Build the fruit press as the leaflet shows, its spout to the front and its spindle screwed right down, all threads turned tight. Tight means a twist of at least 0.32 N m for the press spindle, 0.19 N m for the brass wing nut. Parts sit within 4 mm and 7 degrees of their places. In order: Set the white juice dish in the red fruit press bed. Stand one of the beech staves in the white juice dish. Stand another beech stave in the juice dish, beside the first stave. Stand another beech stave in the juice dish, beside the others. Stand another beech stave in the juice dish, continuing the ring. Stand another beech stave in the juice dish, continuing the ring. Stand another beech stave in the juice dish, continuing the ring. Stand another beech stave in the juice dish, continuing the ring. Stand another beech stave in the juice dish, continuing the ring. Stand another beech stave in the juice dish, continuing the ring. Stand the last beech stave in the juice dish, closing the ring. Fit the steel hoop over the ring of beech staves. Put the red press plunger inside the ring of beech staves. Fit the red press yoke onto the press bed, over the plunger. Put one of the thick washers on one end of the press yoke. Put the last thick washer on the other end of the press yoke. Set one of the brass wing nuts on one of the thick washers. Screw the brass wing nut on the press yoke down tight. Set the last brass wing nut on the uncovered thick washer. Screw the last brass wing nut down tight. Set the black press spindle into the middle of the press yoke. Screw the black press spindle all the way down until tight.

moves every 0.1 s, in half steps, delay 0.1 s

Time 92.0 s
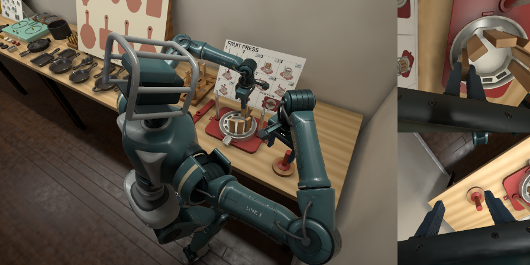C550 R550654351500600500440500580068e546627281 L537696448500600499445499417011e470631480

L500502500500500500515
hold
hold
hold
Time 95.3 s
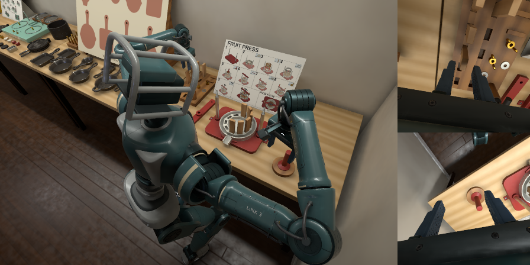C550 R550654351500600500440500580068e546627281 L466692530500600500582500443029e399641495

L500544498
L501538496500498500471
L501522496
L500508500
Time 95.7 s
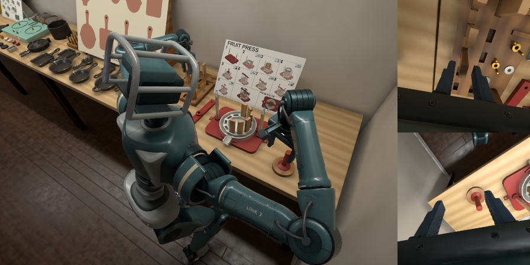C550 R551654351500600500440500580068e546627281 L466701529500600500583500444025e399643495

hold
L500500500
hold
L500496500
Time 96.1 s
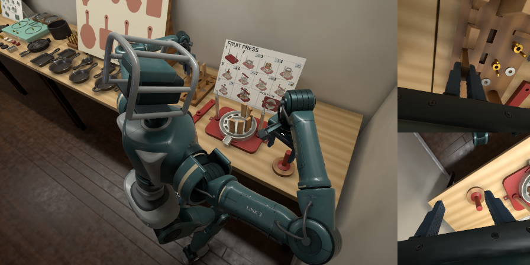C550 R550654351500600500440500580068e546627281 L466701529500600500583500444011e399643495

L500478500
L505456497500502500500
L528442481500510500500e520472502
L556438461500516502500
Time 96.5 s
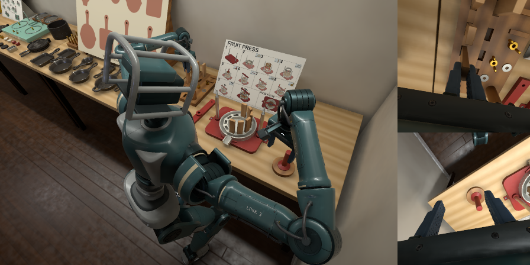C550 R550654351500600500440500580068e546627281 L468693528500600500581500442011e400641495

L574436448500522502500
L584436440500526500500
L589446433500530500500
L591460423500530500500
